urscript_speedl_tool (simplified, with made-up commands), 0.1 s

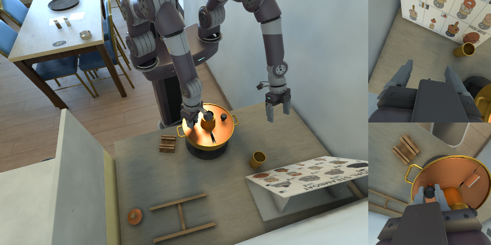R 2 683 458, 0 100 0, 58 0 81, 27. L 401 699 497, 22 87 -45, -90 0 -44, 84. Base. Camera 877, -4 83 56, 100 5 0

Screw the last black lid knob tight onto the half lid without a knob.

right: speedl(in_tool([0.000, -0.007, 0.000, -0.08, 0.00, -2.05]), a=5)
right: rq_move(147)
left: speedl(in_tool([0.000, 0.000, 0.000, 0.00, 0.00, 0.00]), a=5)
left: rq_move(28)
set_base([0.000, 0.000, 0.00])
